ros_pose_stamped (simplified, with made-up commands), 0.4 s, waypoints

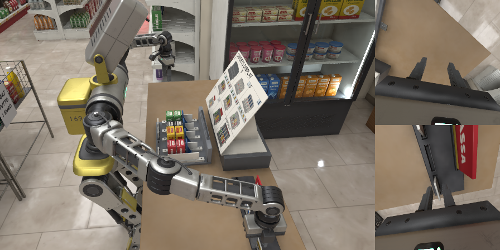R 528 -518 44, 0 0 -100, 100 -1 0, 24. L 278 404 151, 0 0 -100, -37 93 0, 53. Base. Camera 276 -941 844, 7 79 -61, 100 -9 -1
right_pose: {position: {x: 0.5282, y: -0.5177, z: 0.0444}, orientation: {x: -0.712, y: -0.702, z: -0.001, w: 0.000}}
right_gripper: {position: 0.0237}
left_pose: {position: {x: 0.2784, y: 0.4035, z: 0.1512}, orientation: {x: 0.189, y: -0.982, z: 0.001, w: 0.001}}
left_gripper: {position: 0.0528}
base: {forward: 0.0000, left: 0.0000, turn_left: 0.000}

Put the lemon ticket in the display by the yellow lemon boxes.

right_pose: {position: {x: 0.5281, y: -0.5173, z: 0.0449}, orientation: {x: -0.712, y: -0.702, z: -0.001, w: 0.000}}
right_gripper: {position: 0.0000}
left_pose: {position: {x: 0.2782, y: 0.4037, z: 0.1511}, orientation: {x: 0.189, y: -0.982, z: 0.001, w: 0.001}}
base: {forward: -0.0002, left: 0.0000, turn_left: 0.000}
